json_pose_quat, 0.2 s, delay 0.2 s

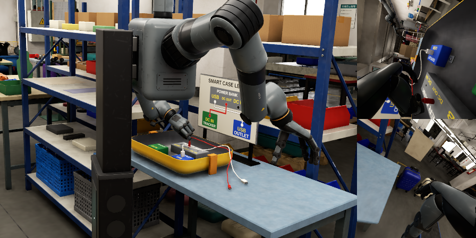R 388 -293 261, 0 0 -100, 100 0 0, 96, tips 17 -13 122, 29 106 123, 6 107 125, -18 107 121. L 347 525 101, 60 -12 -79, -11 97 -23, 15, tips 18 -24 108, 26 -68 109, 6 -44 76, -13 -40 67. Base. Camera -328 -1365 651, 30 93 -22, 95 -30 4
{"right": {"position": [0.388, -0.293, 0.261], "rotation": [0.001, -0.707, -0.707, 0.000], "gripper": 0.096, "thumb": [0.017, -0.013, 0.122], "index": [0.029, 0.106, 0.123], "middle": [0.006, 0.107, 0.125], "ring": [-0.018, 0.107, 0.121]}, "left": {"position": [0.347, 0.525, 0.101], "rotation": [0.310, -0.092, 0.942, -0.094], "gripper": 0.015, "thumb": [0.018, -0.024, 0.108], "index": [0.026, -0.068, 0.109], "middle": [0.006, -0.044, 0.076], "ring": [-0.013, -0.040, 0.067]}, "base": [0.000, 0.000, 0.000]}

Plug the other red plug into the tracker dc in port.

{"left": {"position": [0.356, 0.432, 0.114], "rotation": [0.199, -0.242, 0.949, -0.038], "gripper": 0.014, "thumb": [0.018, -0.025, 0.107], "middle": [0.006, -0.044, 0.075], "ring": [-0.013, -0.041, 0.067]}, "base": [0.000, 0.000, -0.001]}
